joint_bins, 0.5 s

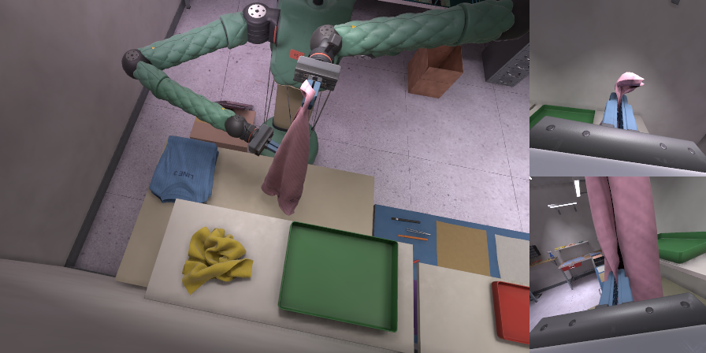R joints 87 58 -90 129 -29 -2 -64, 667 -31 491, 35 94 -1, 94 -35 -1, 4. L joints 146 33 -109 121 43 -70 -81, 708 2 855, 99 -12 -1, -12 -99 0, 5. Torso joints 738. Camera 1159 -45 1434, -38 -3 -93, -18 98 4

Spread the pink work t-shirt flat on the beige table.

200 133 65 137 150 119 135 0 135 145 130 132 157 133 108 0 128
